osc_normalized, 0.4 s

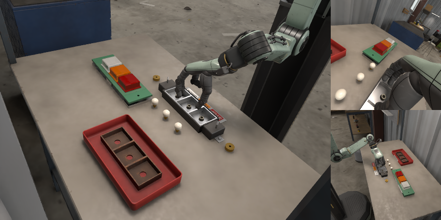R 465 -132 63, 17 -3 -99, -10 -99 1, 56, tips 19 18 149, 31 93 150, 8 93 150, -13 48 80. Base. Camera 1071 214 597, -61 -44 -65, -65 75 10

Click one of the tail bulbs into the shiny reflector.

[0.120, 0.040, 0.005, -0.024, 0.051, 0.449, 0.49, 0.000, 0.064, 0.000, 0.000, -0.055, 0.000, 0.000, -0.051, 0.001, 0.000, 0.000, 0.000, 0.000, 0.000, 0.000]
